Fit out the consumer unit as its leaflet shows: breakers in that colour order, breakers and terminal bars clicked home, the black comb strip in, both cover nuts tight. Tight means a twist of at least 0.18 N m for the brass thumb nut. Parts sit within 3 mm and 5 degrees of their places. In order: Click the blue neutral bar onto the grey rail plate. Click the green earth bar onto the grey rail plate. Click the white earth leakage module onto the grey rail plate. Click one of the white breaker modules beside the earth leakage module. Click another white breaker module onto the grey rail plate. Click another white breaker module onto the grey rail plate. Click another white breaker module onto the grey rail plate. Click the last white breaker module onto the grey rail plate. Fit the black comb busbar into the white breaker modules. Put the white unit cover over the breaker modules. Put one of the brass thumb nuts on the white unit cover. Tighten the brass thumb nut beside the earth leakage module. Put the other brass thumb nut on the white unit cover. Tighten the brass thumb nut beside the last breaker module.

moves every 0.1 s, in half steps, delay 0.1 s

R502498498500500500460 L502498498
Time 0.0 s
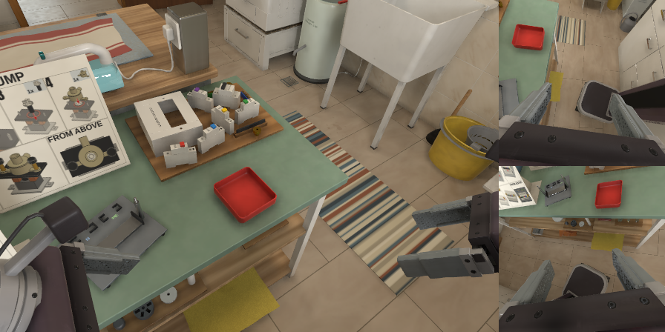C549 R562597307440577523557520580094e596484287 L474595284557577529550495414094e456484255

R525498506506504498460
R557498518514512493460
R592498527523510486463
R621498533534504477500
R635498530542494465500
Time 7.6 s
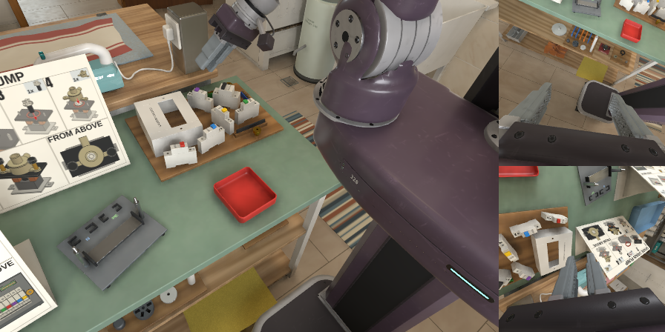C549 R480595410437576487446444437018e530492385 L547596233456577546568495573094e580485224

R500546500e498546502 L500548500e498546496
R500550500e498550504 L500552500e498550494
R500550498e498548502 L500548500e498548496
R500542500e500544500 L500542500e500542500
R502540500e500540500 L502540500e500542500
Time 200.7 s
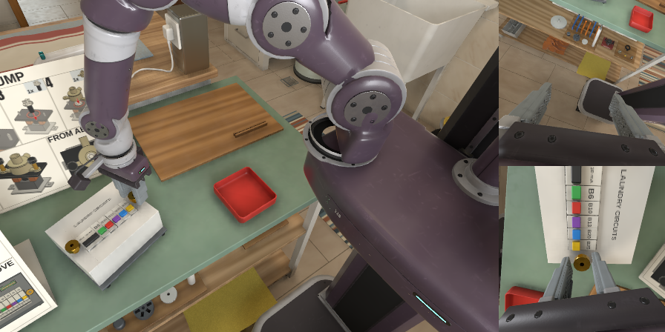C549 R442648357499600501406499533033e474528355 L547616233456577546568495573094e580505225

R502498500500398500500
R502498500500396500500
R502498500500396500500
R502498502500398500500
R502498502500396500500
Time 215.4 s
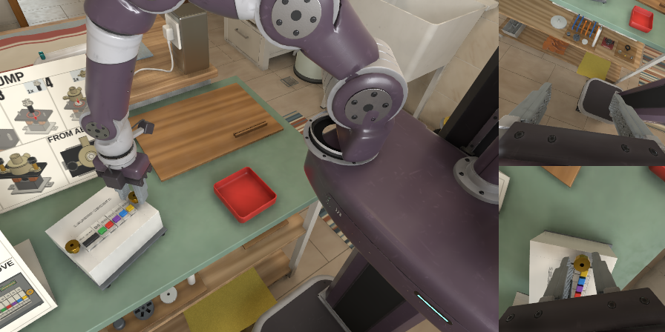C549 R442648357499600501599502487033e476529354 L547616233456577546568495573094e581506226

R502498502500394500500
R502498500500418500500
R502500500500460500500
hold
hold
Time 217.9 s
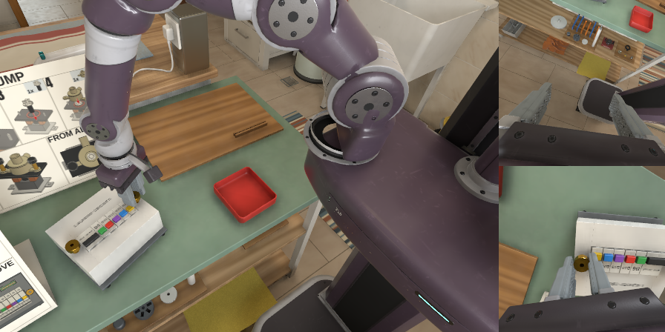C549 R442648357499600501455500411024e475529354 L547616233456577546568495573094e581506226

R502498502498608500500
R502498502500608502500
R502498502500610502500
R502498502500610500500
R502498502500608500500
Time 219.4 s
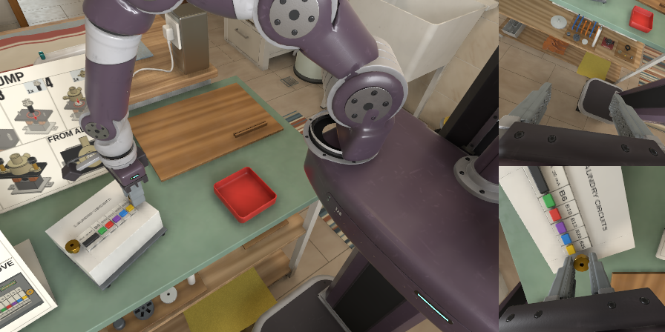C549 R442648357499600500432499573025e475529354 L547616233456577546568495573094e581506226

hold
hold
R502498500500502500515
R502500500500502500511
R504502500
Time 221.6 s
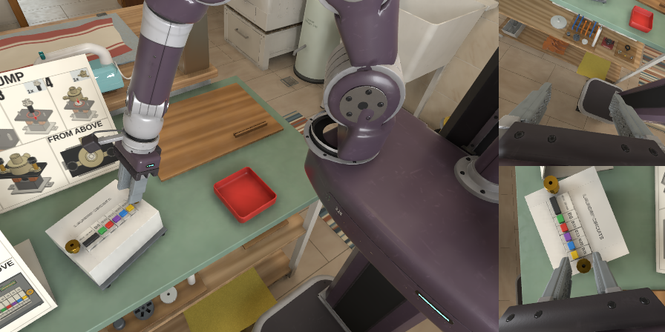C549 R440642356468592476434496575036e493529362 L547616233456577546568495573094e581506226

R500450496480500526500
R504420496482500525500
R510396497487500517500
R514384497494498504500
R512380497
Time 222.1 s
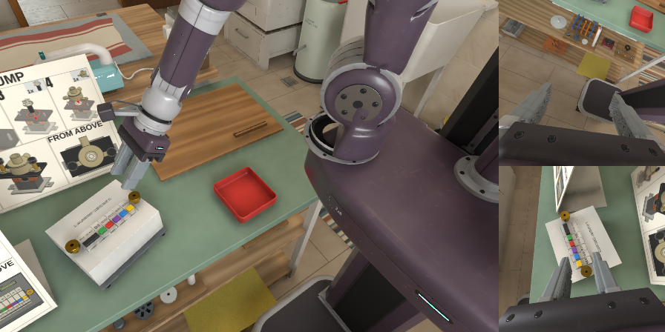C549 R440629355451579464435494576036e508524363 L547616233456577546568495573094e581506226

R512386497
R512406499
R510428499
R506460500
hold
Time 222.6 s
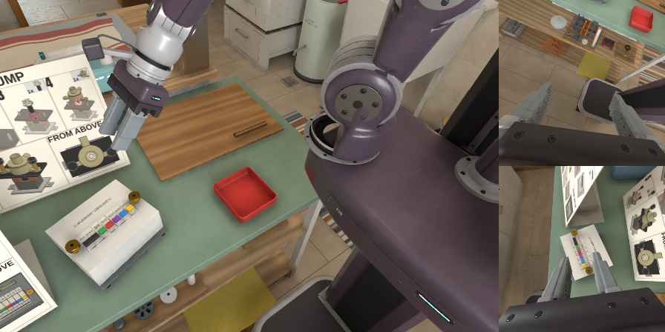C549 R444599354450578463435494576036e519505359 L547616233456577546568495573094e581506226

hold
hold
hold
R502498500
hold
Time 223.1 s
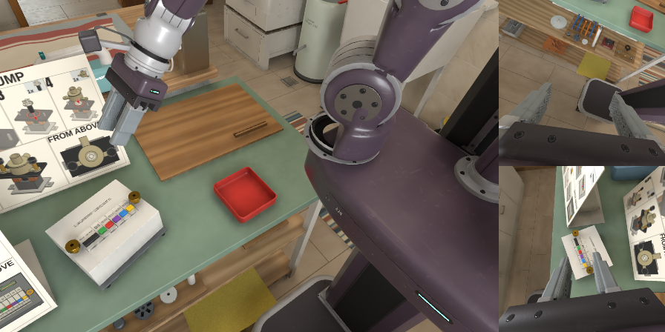C549 R444597354451579462434495575036e519504359 L547616233456577546568495573094e581506226

hold
hold
hold
hold
hold
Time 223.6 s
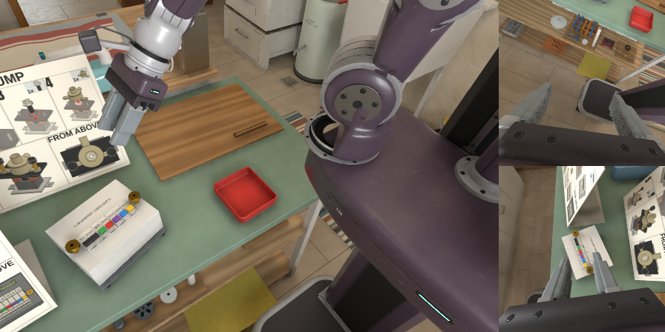C549 R444597354451579462434495575036e519504359 L547616233456577546568495573094e581506226

done
